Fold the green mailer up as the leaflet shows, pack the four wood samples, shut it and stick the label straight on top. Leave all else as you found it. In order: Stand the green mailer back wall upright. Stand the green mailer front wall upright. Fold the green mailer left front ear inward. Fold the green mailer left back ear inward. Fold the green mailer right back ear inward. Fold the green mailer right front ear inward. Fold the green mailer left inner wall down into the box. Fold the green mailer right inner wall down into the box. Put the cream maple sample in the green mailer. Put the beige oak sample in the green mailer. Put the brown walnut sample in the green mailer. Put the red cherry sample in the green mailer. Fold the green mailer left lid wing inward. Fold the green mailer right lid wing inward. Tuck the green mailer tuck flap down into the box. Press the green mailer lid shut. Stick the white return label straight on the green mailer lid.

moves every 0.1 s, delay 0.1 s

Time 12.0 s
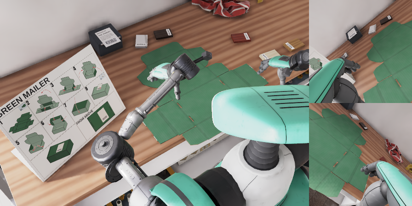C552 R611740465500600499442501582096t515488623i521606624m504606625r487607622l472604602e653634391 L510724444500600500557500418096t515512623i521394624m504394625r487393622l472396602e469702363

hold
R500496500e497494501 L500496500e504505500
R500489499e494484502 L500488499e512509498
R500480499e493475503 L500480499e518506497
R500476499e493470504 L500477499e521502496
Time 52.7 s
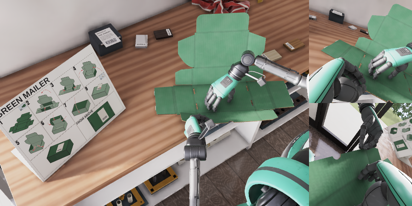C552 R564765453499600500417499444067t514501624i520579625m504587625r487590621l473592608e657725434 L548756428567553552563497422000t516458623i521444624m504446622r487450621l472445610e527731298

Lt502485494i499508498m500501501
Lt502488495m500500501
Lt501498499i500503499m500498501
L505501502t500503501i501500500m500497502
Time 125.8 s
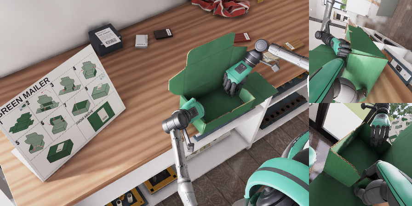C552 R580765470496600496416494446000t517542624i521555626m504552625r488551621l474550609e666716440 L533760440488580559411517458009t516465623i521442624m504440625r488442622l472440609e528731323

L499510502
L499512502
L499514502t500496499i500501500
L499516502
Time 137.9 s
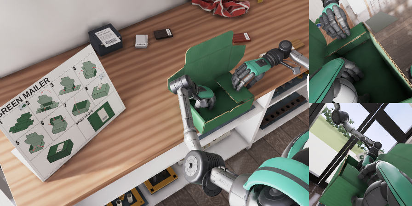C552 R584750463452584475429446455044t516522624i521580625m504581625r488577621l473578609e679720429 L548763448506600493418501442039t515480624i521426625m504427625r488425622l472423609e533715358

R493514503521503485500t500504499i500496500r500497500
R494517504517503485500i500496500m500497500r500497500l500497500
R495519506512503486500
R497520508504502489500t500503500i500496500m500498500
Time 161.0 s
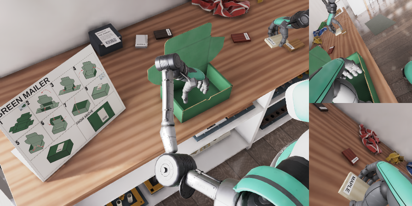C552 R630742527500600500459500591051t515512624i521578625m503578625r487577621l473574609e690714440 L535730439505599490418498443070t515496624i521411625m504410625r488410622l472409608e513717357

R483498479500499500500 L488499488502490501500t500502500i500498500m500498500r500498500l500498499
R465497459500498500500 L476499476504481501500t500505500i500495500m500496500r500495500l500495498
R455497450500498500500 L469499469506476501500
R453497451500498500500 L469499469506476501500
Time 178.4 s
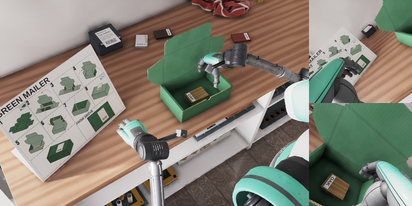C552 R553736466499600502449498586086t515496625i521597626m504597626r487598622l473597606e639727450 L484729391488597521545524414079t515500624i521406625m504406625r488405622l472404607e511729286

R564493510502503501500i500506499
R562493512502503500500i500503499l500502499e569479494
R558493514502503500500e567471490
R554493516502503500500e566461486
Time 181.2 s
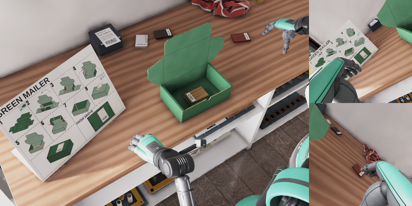C552 R617725506493599513447486583096t515488623i521606624m504606626r487607622l472605602e698728444 L494730379485597520559524423079t515500624i521406625m504406625r488405622l472404607e538729281

B512469527
B506484514
B506492508
B513486511
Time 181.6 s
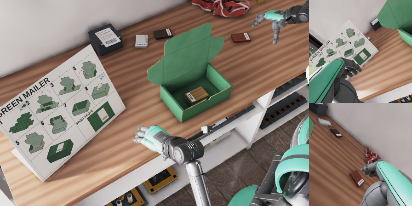C552 R612727520492599510442487580096t515488623i521606624m504606626r487607622l472605602e694728463 L498729385483597517564524427079t515500624i521406625m504406625r488405622l473404607e548729287

B523473518
B530462523
L501500512499500500500 B534456526
B534458526
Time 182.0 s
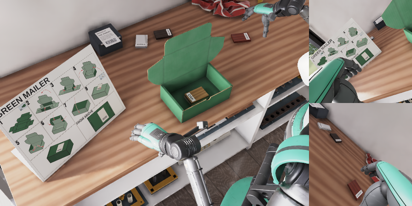C552 R601726532491599511437486577096t515488623i521606624m504606626r487607622l472605602e688728478 L495729391483597517568524431079t515500624i521406625m504406625r488405622l472404607e550729296

B528465522
B519476516
B509489508
hold
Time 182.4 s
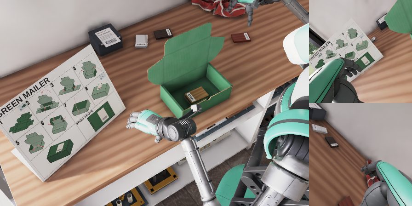C552 R589727549491599510433487573096t515488623i521606624m504606626r487607622l472605602e679728502 L491729401482597516572524435079t515500624i521406625m504406625r488405622l472404607e553729310

hold
hold
hold
hold
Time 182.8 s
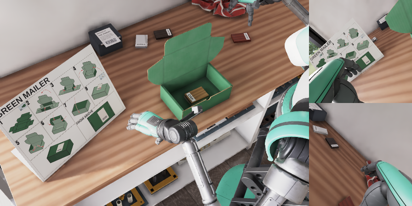C552 R590726547490599510433486573096t515488623i521606624m504606626r487607622l472605602e678728502 L492729399482597516572525435079t515500624i521406625m504406625r488405622l472404607e553729311

hold
hold
hold
hold
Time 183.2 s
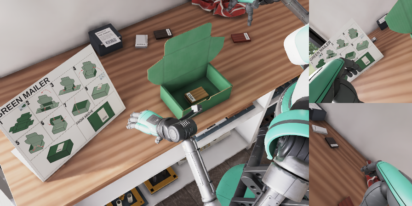C552 R590726548491599510433486573096t515488623i521606624m504606626r487607622l472605602e678728502 L492729400482597516572524435079t515500624i521406625m504406625r488405622l472404607e553729311

hold
R477504505504492498500
R454508510508484497500
R444510511510481496500
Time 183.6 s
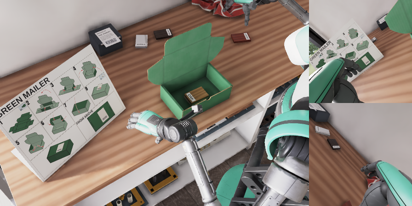C552 R584727549491599513427485567096t515488623i521606624m504606626r487607622l472605602e677727504 L492729400482597516572525435079t515500624i521406625m504406625r488405622l472404607e553729311

R444510511510480496500
R449509510509481497500
R454508511509483498500e474476520
R454508512509484498500e462503511
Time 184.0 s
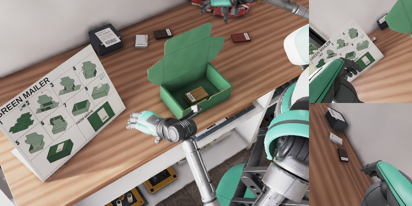C552 R561732554493597524411483542096t515488623i521606624m504606626r487607622l472605602e669711517 L492729400482597516572524435079t515500624i521406625m504406625r488405622l472404607e553729311

R449509512509482497500e451520505
R445510511510480497500e445521501
R444510511511480497500
R445510511511480497500
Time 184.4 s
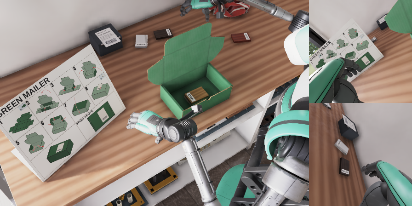C552 R540736559490593534402484514096t515488623i521606624m504606626r487607622l472605602e650716520 L492729400482597516572524435079t515500624i521406625m504406625r488405622l472404607e553729311

R445510511510480496500
R445510511510481496500
R445510511511481497500
R459507507508485498500
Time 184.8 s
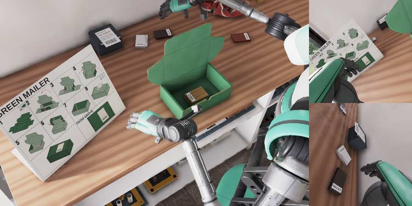C552 R516740565485589543402491485096t515488623i521606624m504606626r487607622l472605602e625717518 L492729400482597516572524435079t515500624i521406625m504406625r488405622l472404607e553729311

R480502502
R496499500502498500500
hold
hold
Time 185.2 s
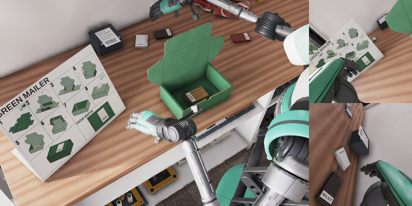C552 R508741566482586547404493474096t515488623i521606624m504606626r487607622l472605602e613713515 L492729400482597516572524435079t515500624i521406625m504406625r488405622l472404607e553729311

hold
hold
hold
hold
hold
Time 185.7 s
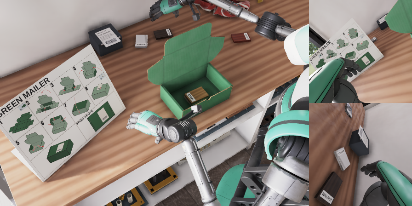C552 R508741566481586547404493474096t515488623i521606624m504606626r487607622l472605602e613713515 L492729400482597516572524435079t515500624i521406625m504406625r488405622l472404607e553729311

R499517500
R497535500
R497542499
R497537499
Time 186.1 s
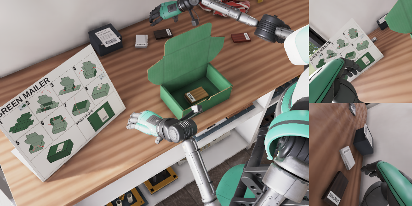C552 R508751566482586547404493474096t515488623i521606624m504606626r487607622l472605602e613716513 L492729400482597516572524435079t515500624i521406625m504406625r488405622l472404607e553729311

R499529499
R500522499
R501518500
R500517500
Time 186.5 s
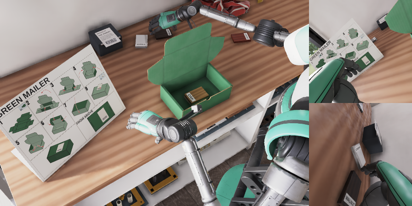C552 R507763566481586547404493474096t515488623i521606624m504606626r487607622l472605602e611719511 L492729400482597516572524435079t515500624i521406625m504406625r488405622l472404607e553729311

R500510500
hold
Rt502501501
R500502501t502512502i500495501m500495499r500495500l500496502
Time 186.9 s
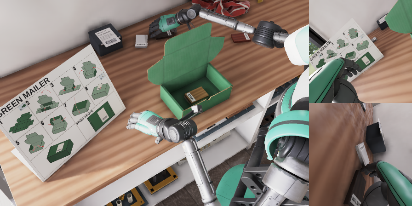C552 R507766566482586547404493474096t513487622i521606624m504606626r487607622l472605602e611720510 L492729400482597516572525435079t515500624i521406625m504406625r488405622l472404607e553729311

Rt502511502i500489501m500489500r500489500l500492504
Ri500488501m500488500r500489499l500492504
R500502500t503509501i500495500m500495500r500490499
Rt504508501i500496500m500495500r500496500l500495502
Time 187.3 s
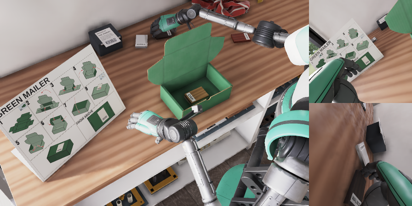C552 R507766566482586547404494474086t511494623i521594625m504595625r487595622l472597606e610720510 L492729400482597516572525435079t515500624i521406625m504406625r488405622l472404607e553729311

Rm500496500r500497500
Ri500498500m500499500r500497500l500496502
Rt504514502i500495501m500499500
Rt504522502i500491501m500497500
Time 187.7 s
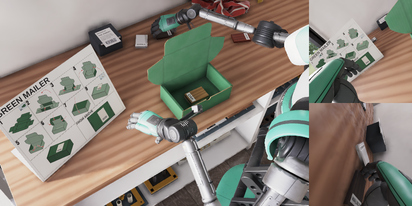C552 R507766566482586547404494474082t511496623i521593625m504593625r487591621l472592608e611720510 L492729400482597516572525435079t515500624i521406625m504406625r488405622l472404607e553729311

Rt504524502i500490501m500496500
R500497500t505523501i499488501m500494500r500498500l500499500
R500488500
R499474500t503520500i499485500
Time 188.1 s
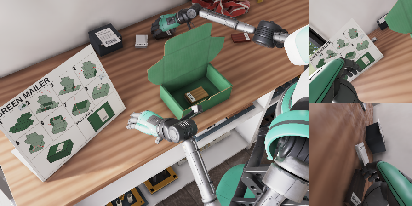C552 R507765566482586547404494474077t513501625i522595626m504591625r487589621l473590609e611720510 L492729400482597516572524435079t515500624i521406625m504406625r488405622l472404607e553729311

R500460500m500497500
R501453500500500501500
R501452500t500520500i499484501m501497500
R500463500
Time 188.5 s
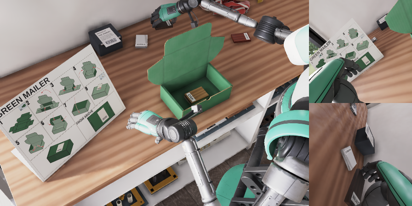C552 R507748566481586547404493474077t514501625i522595625m504591625r487588621l473590608e612717513 L492729400482597516572524435079t515500624i521406625m504406625r488405622l472404607e553729311

R500482500
hold
hold
Rt500519500
R502489489500499500500
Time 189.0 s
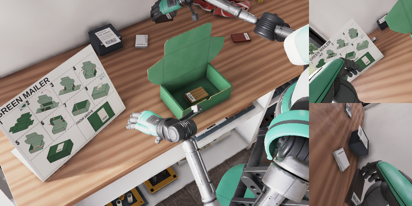C552 R507741566481586547404493474077t513501625i522595625m504591625r487588621l473590608e612714514 L492729400482597516572524435079t515500624i521406625m504406625r488405622l472404607e553729311

R506471471
R509458458500499500500
R510454453500498500500e515495508
R510454453e509491507
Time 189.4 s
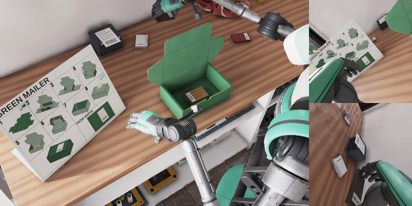C552 R509731556480586547404492473077t511501624i522595625m504591625r487588621l473590608e617714516 L492729400482597516572524435079t515500624i521406625m504406625r488405622l472404607e553729311

R510454454
R510454453499498499500
R510455452
R511456450500498500500
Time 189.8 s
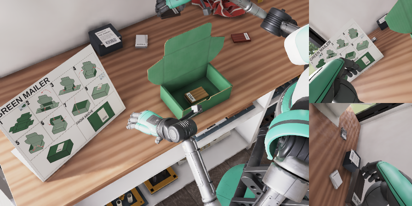C552 R513712536479586546405493471077t511501624i522595625m504591625r487588621l473590608e619711518 L492729400482597516572524435079t515500624i521406625m504406625r488405622l472404607e553729311

R511457450500498500500
R511458450499498500500
R511459449499498499500
R512461448500497499500
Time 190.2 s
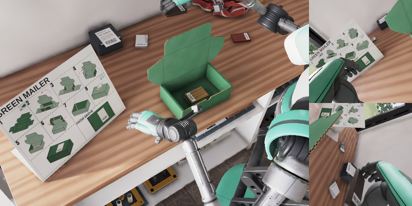C552 R518694515477586546406492468077t511501624i522595625m504591625r487588621l473590608e614705518 L492729400482597516572524435079t515500624i521406625m504406625r488405622l472404607e553729311

R513462447500497500500
R515466445500497500500
R516471443499497500500e479475491
R517479442499496500500e489469497
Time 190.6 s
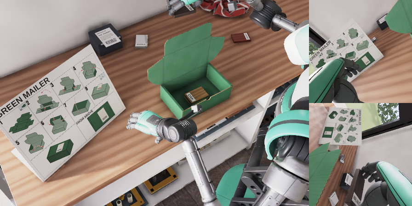C552 R524678492476586545407492464077t511501624i522595625m504591625r487588621l473590608e604698514 L492729400482597516572524435079t515500624i521406625m504406625r488405622l472404607e553729311

R519490442500495500500e498464501
R520507447500495500500e500481501
R519528456499495499500e500504500
R516546469499495499500
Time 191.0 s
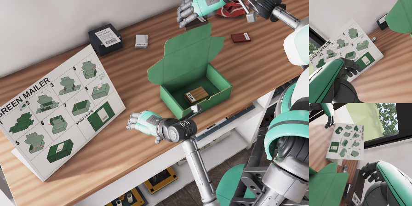C552 R531674468473586544409492458077t511501624i522595625m504591625r487588621l473590608e601686513 L492729400482597516572524435079t515500624i521406625m504406625r488405622l472404607e553729311

R513557483499495500500
R511563494499496500500
R510564500500496500500
R508564504500497499500
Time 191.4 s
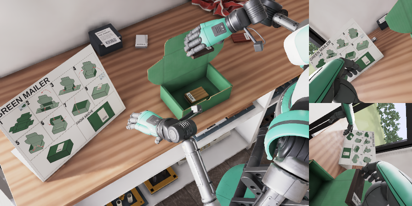C552 R537697459470586541412492453077t511501624i522595625m504591625r487588621l473590608e607698516 L492729400482597516572524435079t515500624i521406625m504406625r488405622l472404607e553729311

R507564509500497499500e541533507
R505564512t503519500e544529506
R505564512500498500500e544521505
R504549509500498500500
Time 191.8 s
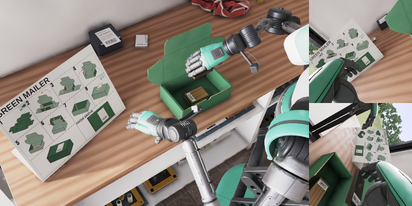C552 R540724462469586540414493449077t511501624i522595625m504591625r487588621l473590608e624712519 L492729400482597516572524435079t515500624i521406625m504406625r488405622l472404607e553729311

R503524505
hold
hold
hold
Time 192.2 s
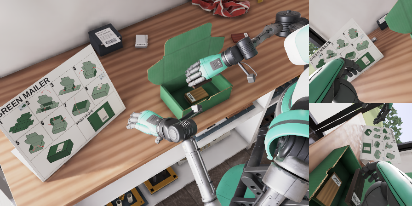C552 R542738464468586539415493447077t512501624i522595625m504591625r487588621l473590608e632715520 L492729400482597516572524435079t515500624i521406625m504406625r488405622l472404607e553729311

R500499500t501518500i498483501m501496500
hold
R500498500
hold
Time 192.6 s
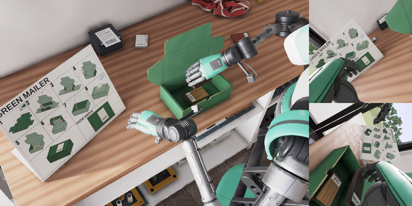C552 R541737464468586540415493448077t512500624i522594625m505591626r487588621l473590608e632715520 L492729400482597516572524435079t515500624i521406625m504406625r488405622l472404607e553729311

hold
hold
R500517499
R500534498
R500541499
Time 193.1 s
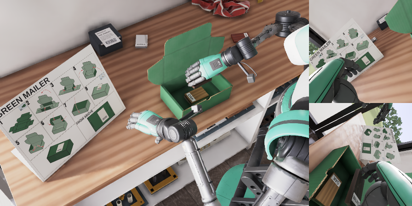C552 R541739464468586539415493448077t512500624i521594625m505591626r487588621l473590608e633716520 L492729400482597516572524435079t515500624i521406625m504406625r488405622l472404607e553729311

R500537500
R500527500t500519501m501497500
R500516500
R500511500
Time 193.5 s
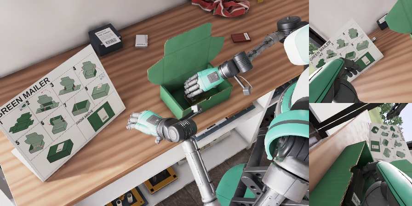C552 R541755464468586540415493448077t512500624i522594625m505591626r487588621l473590608e637721518 L492729400482597516572524435079t515500624i521406625m504406625r488405622l472404607e553729311

R501510500t501515501i499488501m500498500
R501506500t501505500i500496500m500499500
Rt501500500i500501500m500501500r500501500
Rt501499500i500501500r500502500l500502500
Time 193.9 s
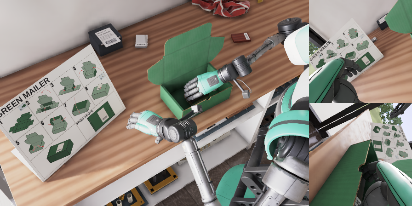C552 R541759464468586539415493447078t511500624i522594625m504591625r487588621l473590608e638722517 L492729400482597516572524435079t515500624i521406625m504406625r488405622l472404607e553729311

Rt500498500i500502500m500502500r500503500l500503499
Rt500498500i500502500m500503500r500503500l500503499
Rt501495500i500505500m501509500r500507500l500506498
Rt502496500i499504500m500511500r500510500l500508496
